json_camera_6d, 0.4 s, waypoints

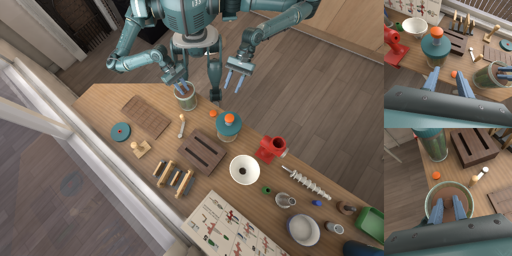R -38 -189 880, 51 66 55, -72 68 -14, 23. L 174 -177 770, -28 84 47, -85 -44 28, 40. Base. Camera 885, -14 -34 -93
{"right": {"position": [-0.038, -0.189, 0.880], "rotation": [0.469, 0.324, -0.822, -0.720, 0.679, -0.143], "gripper": 0.023}, "left": {"position": [0.174, -0.177, 0.770], "rotation": [-0.440, 0.320, -0.839, -0.854, -0.437, 0.282], "gripper": 0.040}, "base": [0.000, 0.000, 0.000]}

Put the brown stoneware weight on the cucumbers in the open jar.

{"right": {"position": [-0.038, -0.188, 0.882], "rotation": [0.464, 0.327, -0.823, -0.719, 0.682, -0.135], "gripper": 0.035}, "left": {"position": [0.118, -0.184, 0.835], "rotation": [-0.440, 0.126, -0.889, -0.752, -0.592, 0.289], "gripper": 0.061}, "base": [0.000, 0.000, 0.000]}
